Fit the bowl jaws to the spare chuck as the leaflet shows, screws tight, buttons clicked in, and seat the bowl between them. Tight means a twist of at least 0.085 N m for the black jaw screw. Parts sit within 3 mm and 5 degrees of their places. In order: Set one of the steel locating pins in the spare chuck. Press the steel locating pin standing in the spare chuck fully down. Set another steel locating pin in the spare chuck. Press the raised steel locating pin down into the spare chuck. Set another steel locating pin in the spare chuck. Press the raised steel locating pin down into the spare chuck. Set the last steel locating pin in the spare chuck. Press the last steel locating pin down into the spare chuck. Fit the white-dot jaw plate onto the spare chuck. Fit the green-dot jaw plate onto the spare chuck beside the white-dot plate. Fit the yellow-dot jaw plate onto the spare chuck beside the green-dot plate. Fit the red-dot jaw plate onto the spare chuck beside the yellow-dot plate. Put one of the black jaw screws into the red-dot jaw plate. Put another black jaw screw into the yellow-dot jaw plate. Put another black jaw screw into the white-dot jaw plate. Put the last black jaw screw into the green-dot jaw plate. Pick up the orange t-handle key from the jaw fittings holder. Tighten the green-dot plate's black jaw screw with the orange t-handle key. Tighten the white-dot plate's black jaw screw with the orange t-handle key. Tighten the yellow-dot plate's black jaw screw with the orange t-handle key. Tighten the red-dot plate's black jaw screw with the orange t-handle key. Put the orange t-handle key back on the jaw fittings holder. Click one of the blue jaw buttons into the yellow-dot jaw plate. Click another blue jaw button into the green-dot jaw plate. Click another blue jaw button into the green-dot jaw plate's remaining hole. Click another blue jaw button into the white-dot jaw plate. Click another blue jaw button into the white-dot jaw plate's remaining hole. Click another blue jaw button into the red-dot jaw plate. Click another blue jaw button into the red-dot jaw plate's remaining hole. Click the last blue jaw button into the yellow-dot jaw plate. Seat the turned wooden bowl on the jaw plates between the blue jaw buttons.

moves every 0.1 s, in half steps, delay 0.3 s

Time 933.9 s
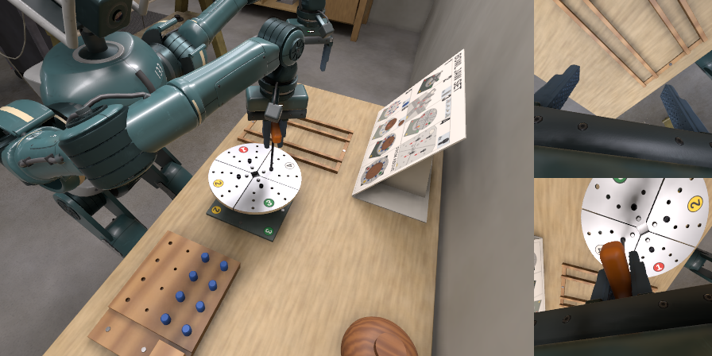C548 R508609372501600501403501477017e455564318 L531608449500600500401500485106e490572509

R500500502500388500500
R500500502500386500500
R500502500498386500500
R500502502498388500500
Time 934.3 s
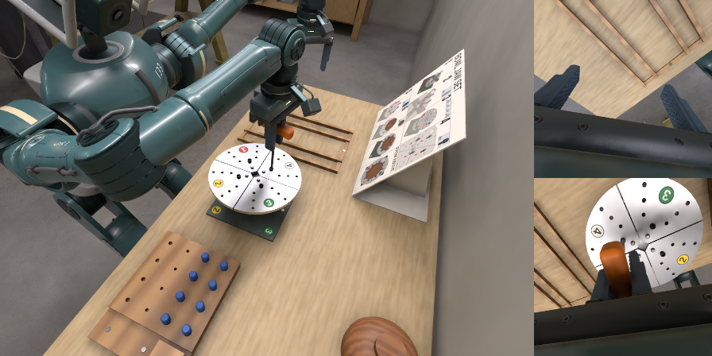C548 R508609372501600501449501414017e457569317 L531608449500600500401500485106e490572509

R498502502498396500500
R500508502500432500500
R498512500500472500500
hold
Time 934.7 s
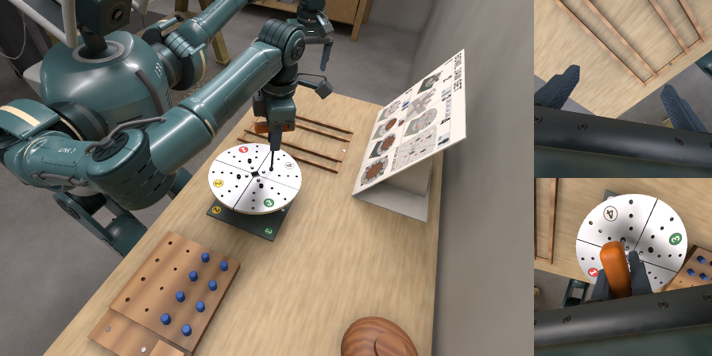C548 R508609372501600501526500403017e459573317 L531608449500600500401500485106e490572509

hold
hold
R502504498500546502500e494488501
R502504498500592502500
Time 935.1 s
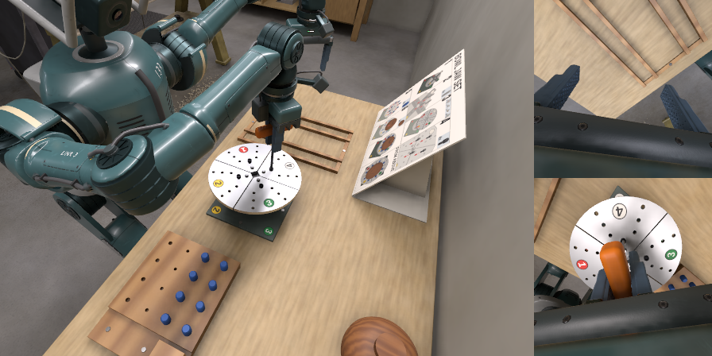C548 R508610372502600501546500411017e460575316 L531608449500600500401500485106e490572509

R500504498500616500500
R500504498500616500500
R500504498500616500500
R500504498500618502500
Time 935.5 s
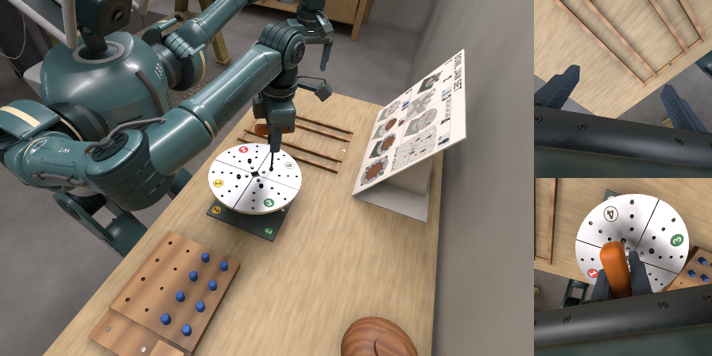C548 R508610372501600501507501400017e459574316 L530608449500600500401500485106e490572509

R500504498500618500500e488476501
R500504498500618500500
R500502498500618500500
R500502498500618500500
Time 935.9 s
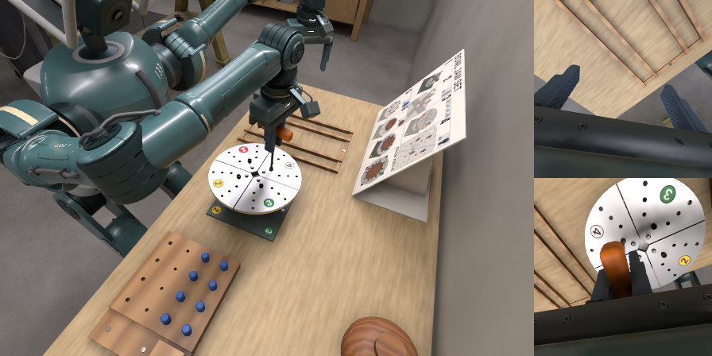C548 R508610372501600501432501427017e458570317 L531608449500600500401500485106e490572509

R500502498500616500500e487474505
R498502498500616500500
R498502498500616500500
R498502498500614500500
